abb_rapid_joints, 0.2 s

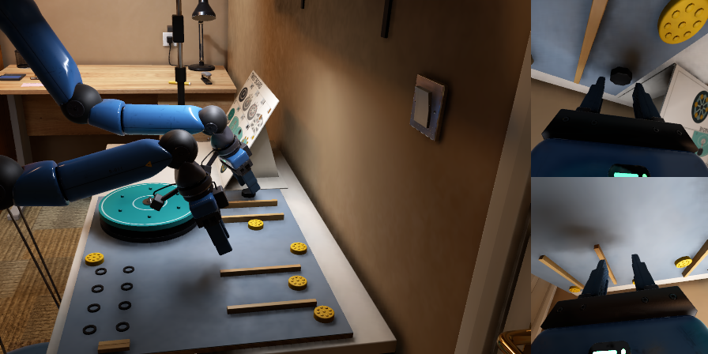R joints -8 8 95 -3 -81 8, 567 -160 850, 39 0 -92, 0 100 0, 43. L joints -9 23 68 -16 -66 34, 673 176 829, 46 18 -87, -37 93 0, 50. Torso joints 708. Base. Camera 474 -1076 1388, 18 90 -39, 98 -18 4
T_ROB_R: MoveAbsJ [-8.0,8.1,95.4,-3.2,-81.0,7.9], vmax, fine, tool0;
T_ROB_R: g_MoveTo 43.2;
T_ROB_L: MoveAbsJ [-9.3,23.3,67.8,-16.3,-65.7,34.5], vmax, fine, tool0;
T_ROB_L: g_MoveTo 50.4;
Set_torso [708.3];
Set_base [0.0,0.0,0.0];

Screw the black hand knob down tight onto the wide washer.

T_ROB_L: MoveAbsJ [-9.3,23.6,65.7,-16.5,-64.0,35.1], vmax, fine, tool0;
